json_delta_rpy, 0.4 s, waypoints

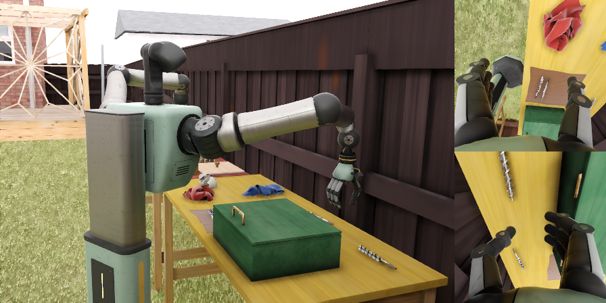R 524 -494 182, 0 1 -100, -84 54 0, 50, tips 0 -35 145, 23 33 147, 0 33 147, -23 33 147. L 536 342 293, -1 0 -100, 87 -50 -1, 126, tips 0 76 145, 23 -74 147, 0 -74 147, -23 -74 147. Base. Camera -923 -1073 634, 78 60 -18, 62 -79 1

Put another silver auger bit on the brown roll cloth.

{"right": {"position": {"x": -4.2, "y": -83.3, "z": -20.5}, "rotation": {"roll": -0.4, "pitch": -0.1, "yaw": 0.0}, "grip": 0.40, "thumb": {"thumb_x": 0.0, "thumb_y": -0.2, "thumb_z": 0.0}, "index": {"index_x": 0.0, "index_y": 0.1, "index_z": 0.0}, "middle": {"middle_x": 0.0, "middle_y": 0.1, "middle_z": 0.0}, "ring": {"ring_x": 0.0, "ring_y": 0.1, "ring_z": -0.1}}, "left": {"position": {"x": -0.1, "y": -0.1, "z": 0.0}, "rotation": {"roll": -0.1, "pitch": 0.0, "yaw": 0.0}}, "base": {"forward": 0.0, "left": 0.1, "turn_left": 0.0}}
